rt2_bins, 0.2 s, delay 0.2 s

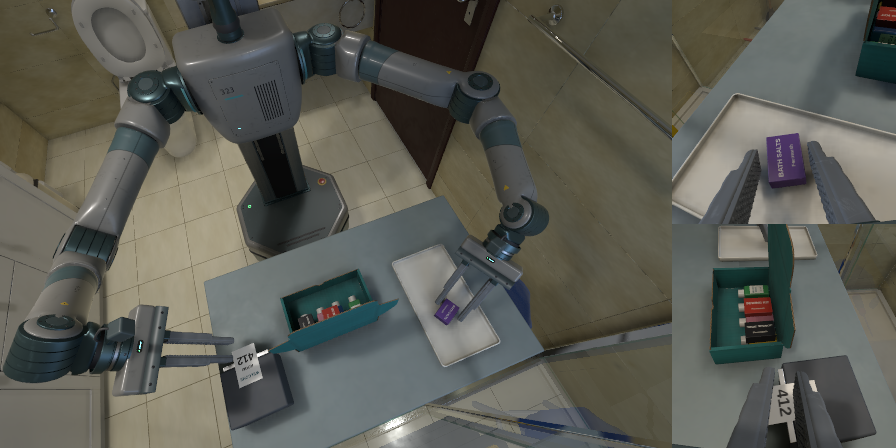R 751 -213 171, 18 65 -74, 96 -27 0, 20. L 820 269 33, 34 -64 -69, -88 -47 0, 49. Base. Camera 903 -8 797, -46 12 -88, 35 93 -6

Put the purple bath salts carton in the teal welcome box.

0 128 128 128 128 128 128 215 128 128 128 128 128 128 158 128 128 128
